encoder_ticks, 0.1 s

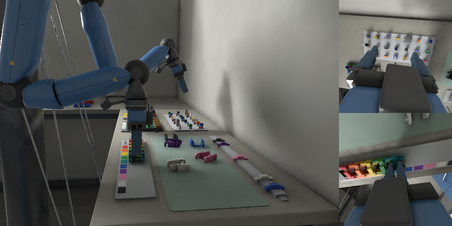R joints -7 -20 126 0 -106 1, 303 -188 39, 0 0 -100, 11 -99 0, 12. L joints 23 8 122 0 -105 -23, 492 391 182, 39 16 -91, 3 -99 -16, 94. Torso joints 761. Base. Camera 368 -916 278, 4 98 -17, 100 -4 2
1966,1818,3485,2045,841,2057,12,2310,2138,3437,2048,852,1786,94,761,0,0,2048

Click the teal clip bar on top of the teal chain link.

1966,1819,3487,2045,838,2057,22,2310,2138,3436,2048,853,1786,94,761,0,0,2048
